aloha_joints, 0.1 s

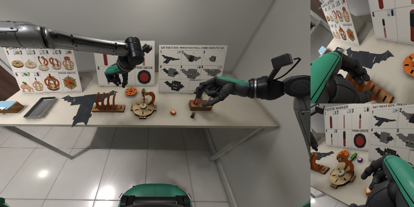R joints 10 42 13 129 83 -76 36, 422 -173 218, -12 75 -65, 99 17 1, 34, tips 15 13 124, 15 81 125, 7 43 74, -10 40 66, -22 39 59. L joints 121 26 -118 95 74 -97 124, 557 169 179, 5 11 -99, -50 -86 -12, 15, tips 15 -32 125, 24 -62 126, 7 -62 125, -9 -40 66, -22 -39 59. Torso joints 238. Base. Head 0 40. Camera 142 0 488, 68 0 -73, 0 -100 0
[2.118, 0.455, -2.067, 1.665, 1.291, -1.688, 2.161, 0.15, 0.015, -0.032, 0.125, 0.024, -0.062, 0.126, 0.007, -0.062, 0.125, -0.009, -0.040, 0.066, -0.022, -0.039, 0.059, 0.176, 0.726, 0.232, 2.250, 1.454, -1.327, 0.629, 0.35, 0.015, 0.013, 0.124, 0.015, 0.081, 0.125, 0.007, 0.043, 0.074, -0.010, 0.040, 0.066, -0.022, 0.039, 0.059, 0.238, 0.000, 0.000, 0.000, 0.000, 0.693]

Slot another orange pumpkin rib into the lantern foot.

[2.106, 0.519, -2.093, 1.637, 1.301, -1.784, 2.259, 0.16, 0.015, -0.032, 0.125, 0.024, -0.062, 0.126, 0.007, -0.062, 0.125, -0.009, -0.040, 0.065, -0.021, -0.039, 0.059, 0.178, 0.726, 0.232, 2.249, 1.454, -1.327, 0.630, 0.35, 0.015, 0.013, 0.124, 0.015, 0.081, 0.125, 0.007, 0.043, 0.074, -0.010, 0.040, 0.066, -0.021, 0.039, 0.059, 0.238, 0.000, 0.000, 0.000, 0.002, 0.692]
